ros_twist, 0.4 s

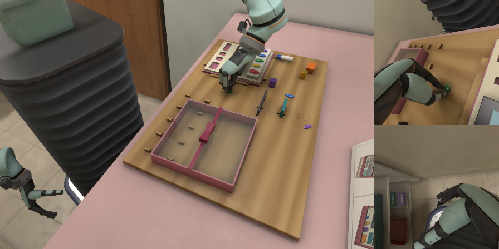R 135 -236 551, 67 57 -47, -5 -60 -80, 81, tips 13 -10 103, 18 89 104, 3 90 105. L 385 283 829, 2 3 -100, 19 98 3, 0, tips 13 -35 103, 14 -45 104, 6 -37 55. Base. Camera 661 -176 1255, -47 48 -74, 74 68 -2

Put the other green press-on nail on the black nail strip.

right_twist: {linear: {x: 0.000, y: 0.000, z: 0.000}, angular: {x: 0.00, y: 0.00, z: 0.00}}
right_gripper: {position: 0.081}
right_thumb: {thumb_x: 0.000, thumb_y: 0.000, thumb_z: 0.000}
right_index: {index_x: 0.000, index_y: 0.000, index_z: 0.000}
right_middle: {middle_x: 0.000, middle_y: 0.000, middle_z: 0.000}
left_twist: {linear: {x: -0.002, y: 0.003, z: 0.022}, angular: {x: -0.02, y: 0.01, z: -0.10}}
left_gripper: {position: 0.000}
left_thumb: {thumb_x: -0.001, thumb_y: -0.003, thumb_z: -0.001}
left_index: {index_x: 0.001, index_y: 0.004, index_z: 0.000}
left_middle: {middle_x: 0.000, middle_y: 0.000, middle_z: 0.000}
cmd_vel: {linear: {x: 0.000, y: 0.000}, angular: {z: 0.000}}
